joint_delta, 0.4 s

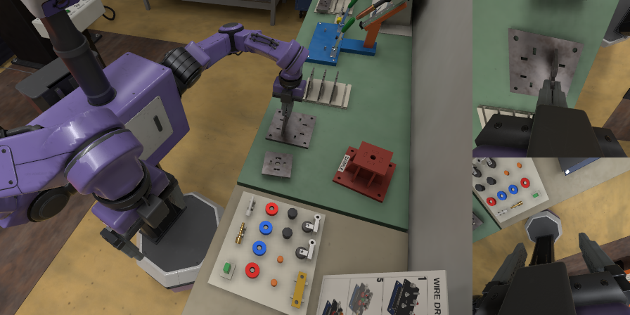R joints 170 33 43 104 6 -113 80, 389 -169 332, 0 0 -100, 0 -100 0, 94. L joints 146 106 46 129 -44 -134 2, 354 405 80, 1 0 -100, -97 -24 -1, 6. Torso joints 701. Base. Camera 626 -225 767, -37 45 -81, 83 55 -7

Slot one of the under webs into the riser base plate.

L500503492500488507494520
